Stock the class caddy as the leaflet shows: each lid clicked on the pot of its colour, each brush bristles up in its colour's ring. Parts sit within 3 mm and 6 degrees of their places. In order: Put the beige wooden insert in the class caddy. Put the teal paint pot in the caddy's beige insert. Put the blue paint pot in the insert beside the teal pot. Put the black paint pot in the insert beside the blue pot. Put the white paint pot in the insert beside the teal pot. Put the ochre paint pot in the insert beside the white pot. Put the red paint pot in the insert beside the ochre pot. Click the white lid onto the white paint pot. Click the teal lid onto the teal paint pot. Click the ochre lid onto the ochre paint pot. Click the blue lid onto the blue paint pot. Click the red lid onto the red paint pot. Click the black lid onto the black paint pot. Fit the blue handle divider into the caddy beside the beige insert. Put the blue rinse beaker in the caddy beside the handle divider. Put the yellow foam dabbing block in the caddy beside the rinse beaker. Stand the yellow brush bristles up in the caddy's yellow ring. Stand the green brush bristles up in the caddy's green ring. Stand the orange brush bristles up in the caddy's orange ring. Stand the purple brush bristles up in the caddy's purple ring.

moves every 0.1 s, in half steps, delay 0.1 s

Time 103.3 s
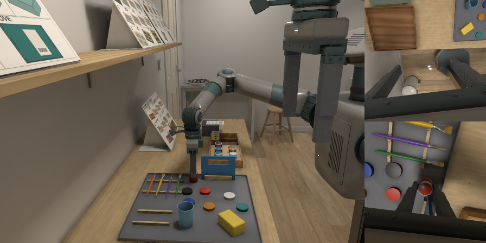C518 R505648525500600500506500600038e553556591 L550541366500600500501500600128e608515320

hold
R501494502
R501470502
R500436500
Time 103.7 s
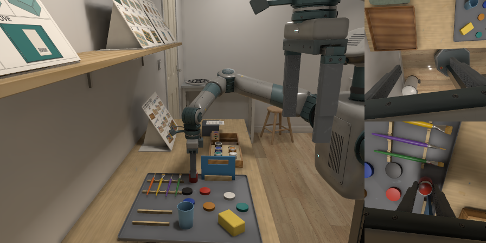C518 R505648525500600500506500600038e553556591 L550542366500600500501500600128e608515320

R502392499
R504358502
R512338511e533426506
R524338527e545426515
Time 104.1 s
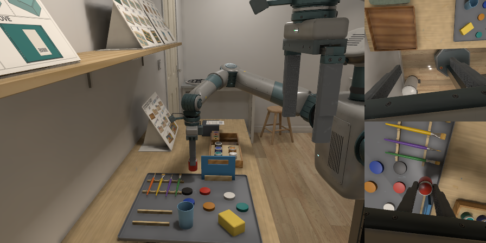C518 R505631525500600500506500600038e556550592 L550541366500600500501500600128e608515320

R550366562
R576404598500502500500
R597442627500504500500
R609466638
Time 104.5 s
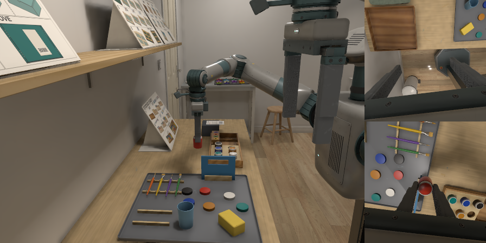C518 R513610536499600500507500600038e567540599 L550542366500600500501500600128e608515320

R613482643500504497500e637544600
R613492643500504497500e642560594
R613502643502504499500e643572582
R613510643502504499500e646586573
